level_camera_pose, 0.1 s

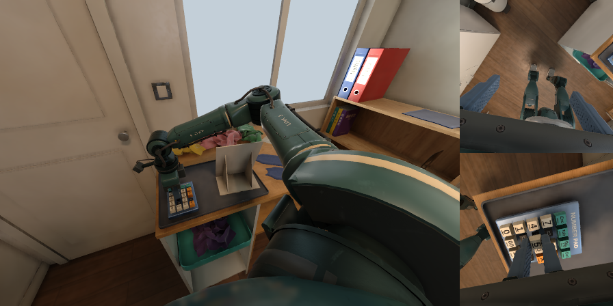R -191 439 360, 1 100 1, -35 0 94, 18. L -375 169 21, 0 100 0, 67 0 74, 110. Base. Head -48 36. Camera 504, 0 59 81, 100 0 0
R452610340501600501465500594018 L406542255500600500567500574110 B500500500 E500500

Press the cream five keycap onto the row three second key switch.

R452610340501600500465500594015
